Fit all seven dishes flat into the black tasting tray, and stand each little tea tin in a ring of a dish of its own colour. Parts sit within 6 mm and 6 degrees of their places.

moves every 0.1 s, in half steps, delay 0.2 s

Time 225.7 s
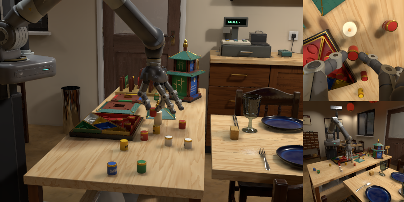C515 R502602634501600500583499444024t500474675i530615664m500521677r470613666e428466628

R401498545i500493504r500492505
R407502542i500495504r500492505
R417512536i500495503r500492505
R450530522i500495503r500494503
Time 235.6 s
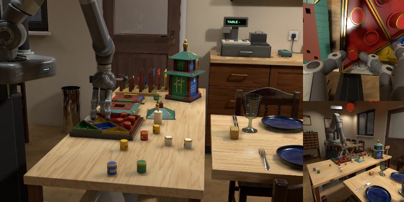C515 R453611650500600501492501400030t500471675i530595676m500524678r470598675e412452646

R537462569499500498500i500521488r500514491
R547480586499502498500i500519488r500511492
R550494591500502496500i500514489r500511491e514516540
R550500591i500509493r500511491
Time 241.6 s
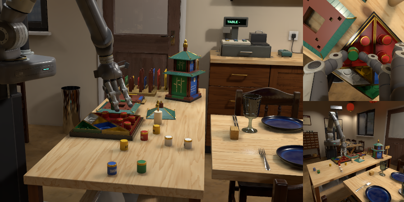C515 R460602645515598509553500415024t500474675i530602674m500522677r470595676e404447630

R457500405501484502500e471494454
R457500405500484500500e471494454
R458500407498486501500e468498449
R460506410498488501500e472504447
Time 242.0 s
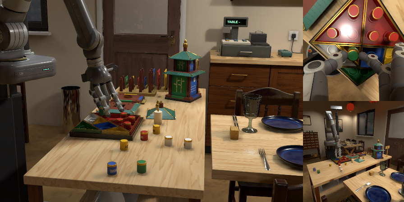C515 R450602624514598511563500422024t500474675i530602674m500522677r470595676e397445618

R464514417500490500500e479508447
R474526443500492500500e501516453
R486534471
R494526490498498501500
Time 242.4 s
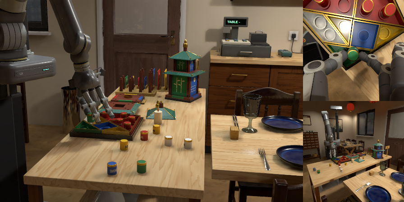C515 R442605607513598513569500427024t500474675i530602674m500522677r470595676e392447606

hold
R500500500
hold
hold
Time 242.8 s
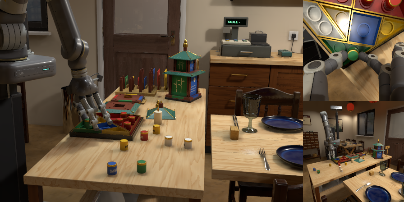C515 R441609606513598512569500428024t500474675i530602674m500522677r470595676e394449604

hold
R500506500
R500514500
R502516499
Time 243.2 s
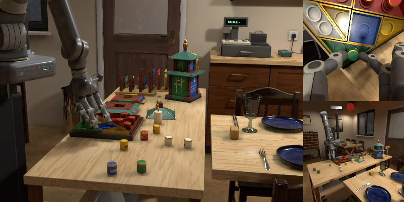C515 R441609606513598512569500428024t500474675i530602674m500522677r470595676e395450604

R500516500
R500512500
R500508500
R500504500
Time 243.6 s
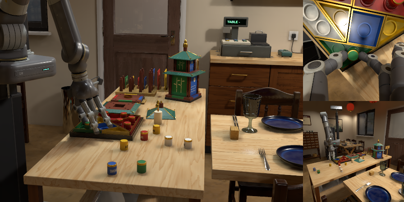C515 R441613606513598512569500428024t500474675i530602674m500522677r470595676e398452602

hold
R499500498
hold
R500500500
hold
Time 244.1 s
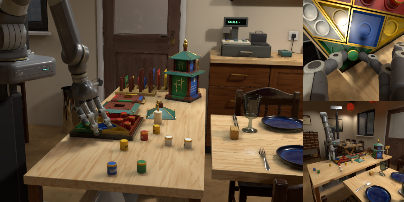C515 R441613606513598512569500428024t500474675i530602674m500522677r470595676e398452601

Rt500506498i500503498m500492497
R500502500t500501500i500501500m500499500
Rt500498500m500501500
Rt500497500m500502500
R500486500t500496500m500503500
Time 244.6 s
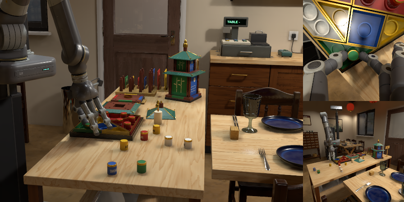C515 R441613606513598512569500428026t500474676i530602674m500523678r470595676e398453601

R500464500t500492500i500507496m500509500r500509496
R514450488498504501500i500513491m500509500r500519490
R537452465498510504500i500511492r500520488
R560466447497516506500i500510493r500516489
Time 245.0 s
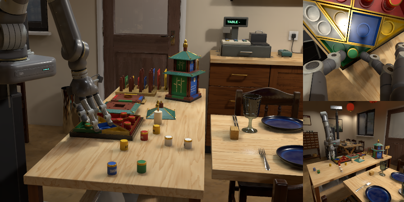C515 R442607605513599511568499427040t500467676i530607671m500530678r470603672e394448606

R571484439495520507500i500511491r500513490
R573496435493524508500i500510492
R573500435493524508500i500507494r500506495
R573500435493524508500
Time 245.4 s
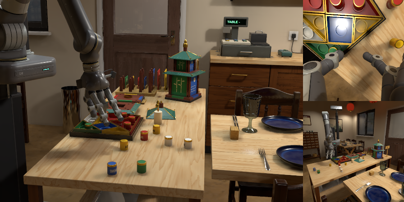C515 R457602591508599506556501417045t500465676i530621661m500533678r470622660e401451608

R574500432493524508500i500501499
R572504436495520507500r500501499
R566512442496518505500i500502498
R549524453495514503500
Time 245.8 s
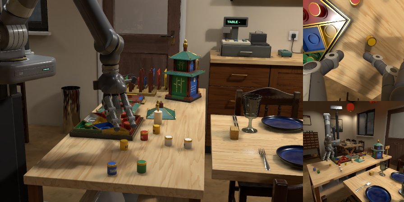C515 R473602576502600502541501409045t500465676i530623659m500533678r470624657e413460607

R527534475497508502500
R511530491i500503497
R502514496
R499502498
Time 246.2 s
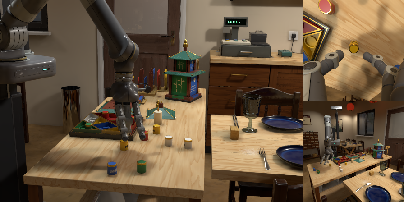C515 R480609569499600501534501406045t500465676i530622659m500533678r470624657e421468604

hold
hold
R501514502t500505500i500502498m500495500
R499528503
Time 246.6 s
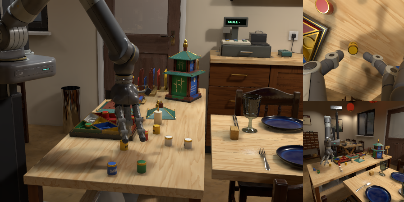C515 R480609569500600500534500406045t500465676i530622659m500533678r470624657e421468604

R500532500
R500526500t500505500i500503497m500495500
R500516500t500505500m500496500
R500510500m500496500
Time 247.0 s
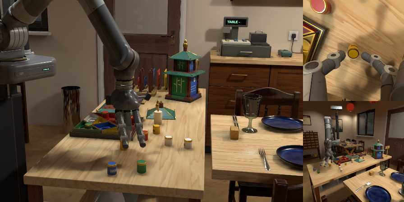C515 R480615569500600500534500406035t500470676i530621660m500528678r470624657e424472603

Rt500504500m500496500
Rt500504500m500496500
Rt500499500m500495500
R498496501t500503499i500503497m500494498r500499501
R498472501t500507498i500499500m500488496r500493506
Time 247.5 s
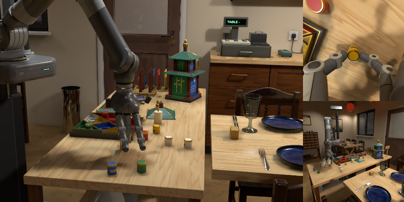C515 R480616569500600500534500406027t500474676i530621661m500524678r470624657e424472603

R499448505t500512496i500495504m500484494
R489438534t500512496i500494505r500492506
R480444565t500513496i500495504m500484494r500492506
R474464587t500512496i500496503r500492506e469454546
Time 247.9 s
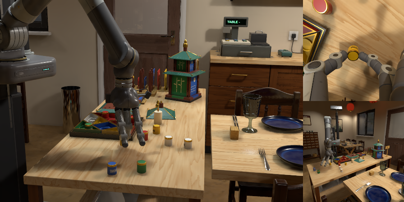C515 R480609571500600500534500406024t500475675i530615665m500522678r470619662e420466606

R471486598i500496502r500492505e478464545
R471502598i500497502m500483494r500492505e487474546
R474512587i500498501r500492505e495484540
R481528559i500495503r500492505e507502521
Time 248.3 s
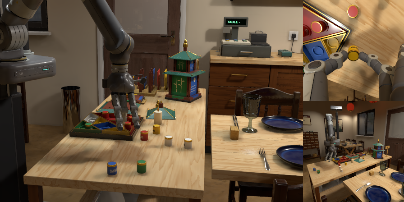C515 R474602590501600500534500406024t500475675i530609670m500522678r470609669e415457617

R491536528i500496503r500492505e519514505
R496526509i500496503r500493503e515512498
R499508503e505504497
Ri500502498
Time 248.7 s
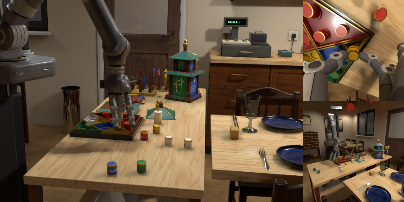C515 R471608601500600500534500406024t500475675i530606672m500522678r470600674e417458620

Rr500498501
hold
R500506500
R498512501499500498500
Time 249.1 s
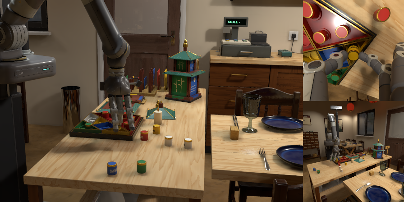C515 R471609602500600500534500406024t500475675i530602674m500522678r470596676e417458620

R500516500
R500516500
R500512500
R500508500
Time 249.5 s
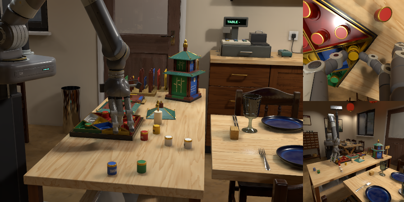C515 R470611602501600500534499406024t500475675i530602674m500522678r470595676e419460620

R500504500
hold
hold
R500500500t500509498i500505497m500487496
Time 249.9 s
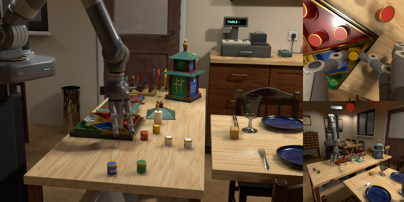C515 R471613602501600500534499406024t500475675i530601674m500522678r470595676e420460619

R500502500t500503499i500502499m500496499
Rt500499500i500501500m500501500
R500496500t500498500i500499500m500502500
R500472500t500496500m500503500
R508448498t500496500i500498501m500503500
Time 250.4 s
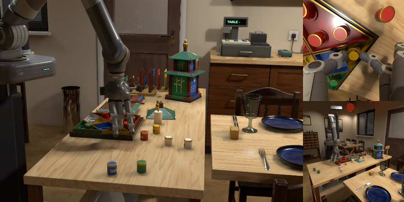C515 R471613602501600500534499406027t500474676i530602674m500525678r470595676e420460619

R541448483t500491500i500510494m500508500r500514492
R577462470t500493500i500516489r500519489
R596482463i500517488r500520488
R601496463i500514489r500517488
